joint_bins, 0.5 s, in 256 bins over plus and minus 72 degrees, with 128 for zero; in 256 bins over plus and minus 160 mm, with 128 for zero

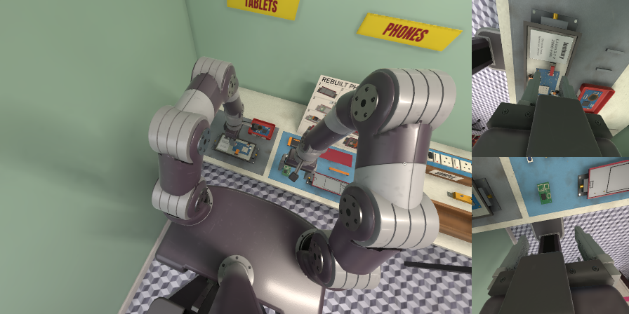R joints -19 24 20 123 0 12 20, 338 -91 165, 0 0 -100, 0 -100 0, 94. L joints 2 31 49 78 -1 21 88, 438 201 78, 1 0 -100, 100 -1 1, 40. Torso joints 812. Camera 1 24 844, 41 16 -90, 36 -93 0

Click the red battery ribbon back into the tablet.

128 128 128 128 128 128 128 255 123 113 128 139 128 131 133 109 128
